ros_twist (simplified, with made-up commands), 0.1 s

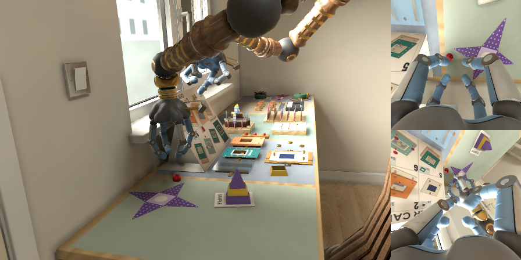R 652 42 293, 17 59 -79, 22 76 62, 14, tips 0 0 178, 34 0 132, 0 34 132, -34 0 132. L 717 205 113, 0 0 -100, -70 72 0, 49, tips 0 35 179, 35 0 179, 0 -34 179, -35 0 179. Base. Camera 355 1177 444, 27 -93 -25, -96 -26 -7

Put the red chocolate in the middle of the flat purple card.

right_twist: {linear: {x: 0.000, y: 0.000, z: 0.000}, angular: {x: 0.00, y: 0.00, z: 0.00}}
right_gripper: {position: 0.015}
right_thumb: {thumb_x: 0.000, thumb_y: 0.000, thumb_z: 0.000}
right_index: {index_x: 0.000, index_y: 0.000, index_z: 0.000}
right_middle: {middle_x: 0.000, middle_y: 0.000, middle_z: 0.000}
right_ring: {ring_x: 0.000, ring_y: 0.000, ring_z: 0.000}
left_twist: {linear: {x: 0.002, y: -0.011, z: -0.023}, angular: {x: 0.06, y: -0.06, z: -0.09}}
left_gripper: {position: 0.050}
left_thumb: {thumb_x: 0.000, thumb_y: 0.000, thumb_z: 0.000}
left_index: {index_x: 0.000, index_y: 0.000, index_z: 0.000}
left_middle: {middle_x: 0.000, middle_y: 0.000, middle_z: 0.000}
left_ring: {ring_x: 0.000, ring_y: 0.000, ring_z: 0.000}
cmd_vel: {linear: {x: 0.000, y: 0.000}, angular: {z: 0.00}}
